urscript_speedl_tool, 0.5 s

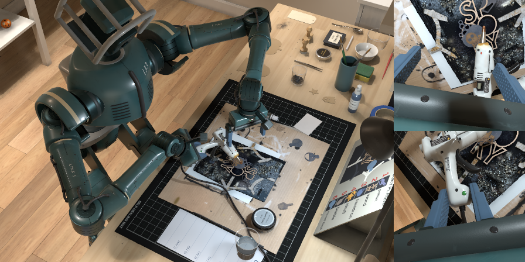R 4 1257 1047, 46 74 49, 42 31 -85, 32. L 153 1226 1077, 1 100 1, -92 1 -39, 110. Base. Camera 1345, 0 74 67, 100 0 0

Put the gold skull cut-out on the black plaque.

speedl(in_tool([0.063, -0.048, 0.070, 0.08, -0.01, 0.17]), a=5) # right
rq_move(255) # right
speedl(in_tool([-0.003, -0.003, 0.000, 0.00, 0.00, 0.23]), a=5) # left
rq_move(0) # left
set_base([0.000, 0.000, 0.000])
